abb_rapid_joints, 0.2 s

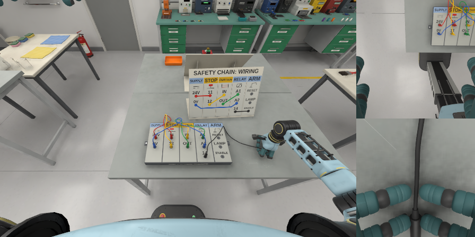R joints 13 52 -24 76 54 -75 17, 430 -452 843, 1 -1 -100, 97 -23 1, 6, tips 19 -11 109, 19 11 109, -19 12 109, -19 -13 109. L joints 153 24 -138 53 -39 115 -74, 468 271 1469, 0 0 -100, 0 -100 0, 112, tips 19 66 131, 19 -66 131, -19 -66 131, -19 66 131. Torso joints 833. Base. Head 0 53. Camera 127 0 1526, 61 0 -80, 0 -100 0
T_ROB_R: MoveAbsJ [12.8,51.9,-23.8,76.4,54.4,-75.4,16.8], vmax, fine, tool0;
T_ROB_R: g_MoveTo 6.3;
T_ROB_R: Set_thumb [18.6,-11.3,108.9];
T_ROB_R: Set_index [18.6,11.2,108.9];
T_ROB_R: Set_middle [-18.6,12.0,109.3];
T_ROB_R: Set_ring [-18.6,-12.7,109.1];
T_ROB_L: MoveAbsJ [153.4,23.8,-137.7,53.5,-38.6,114.6,-73.7], vmax, fine, tool0;
T_ROB_L: g_MoveTo 111.7;
T_ROB_L: Set_thumb [18.6,66.1,131.0];
T_ROB_L: Set_index [18.6,-66.1,131.0];
T_ROB_L: Set_middle [-18.6,-66.1,131.0];
T_ROB_L: Set_ring [-18.6,66.1,131.0];
Set_torso [833.3];
Set_base [0.0,0.0,0.0];
Set_head [0.0,52.7];

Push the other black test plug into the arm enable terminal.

T_ROB_R: MoveAbsJ [13.0,51.5,-23.9,75.6,54.3,-75.1,16.4], vmax, fine, tool0;
T_ROB_R: g_MoveTo 0.0;
T_ROB_R: Set_thumb [18.6,-6.3,108.9];
T_ROB_R: Set_index [18.6,6.2,108.9];
T_ROB_R: Set_middle [-18.6,14.0,109.7];
T_ROB_R: Set_ring [-18.6,-14.3,109.5];
T_ROB_L: MoveAbsJ [153.3,23.6,-137.7,53.1,-38.6,114.7,-73.8], vmax, fine, tool0;
Set_base [0.0,0.1,0.0];
